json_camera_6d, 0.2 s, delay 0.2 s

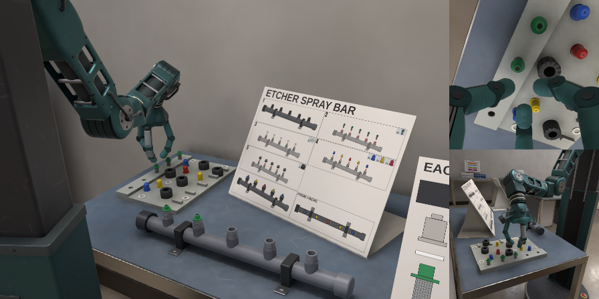R -196 15 1281, 6 93 36, 81 16 -57, 24, tips 0 -20 152, 17 10 153, -18 10 152. Base. Camera 556, -6 -93 -37
{"arm": {"position": [-0.196, 0.015, 1.281], "rotation": [0.588, -0.326, 0.741, 0.807, 0.164, -0.568], "gripper": 0.024, "thumb": [0.000, -0.020, 0.152], "index": [0.017, 0.010, 0.153], "middle": [-0.018, 0.010, 0.152]}, "base": [0.000, 0.000, 0.000]}

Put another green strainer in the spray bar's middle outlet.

{"arm": {"position": [-0.202, 0.019, 1.302], "rotation": [0.566, -0.337, 0.752, 0.822, 0.159, -0.547], "gripper": 0.024, "thumb": [0.000, -0.020, 0.152], "index": [0.017, 0.010, 0.153], "middle": [-0.018, 0.011, 0.152]}, "base": [0.000, 0.000, 0.000]}
